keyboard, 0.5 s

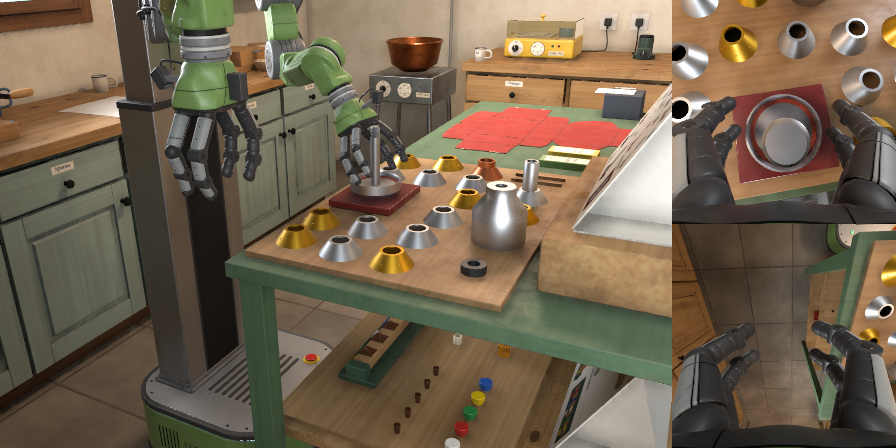R -158 251 787, 0 100 0, 49 0 87, 62, tips 18 -39 147, 18 39 147, -18 39 147, -18 -39 147. L 80 395 1275, 44 82 -36, -63 0 -77, 107, tips 18 62 147, 18 -61 146, -18 -61 147, -18 61 147. Base. Camera 481, -1 38 93, 100 3 0

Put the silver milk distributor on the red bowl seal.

L> d34 r41 s18
